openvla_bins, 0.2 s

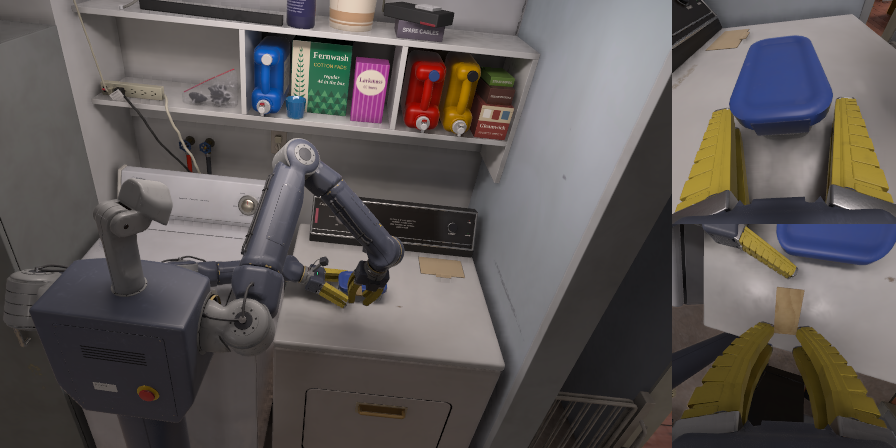R 69 231 1430, -29 66 69, 96 19 22, 26. L 41 235 1636, 91 34 25, 2 56 -83, 110. Camera 2028, 8 -83 -55

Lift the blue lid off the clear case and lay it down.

128 114 117 133 121 110 52 125 126 126 128 128 128 254
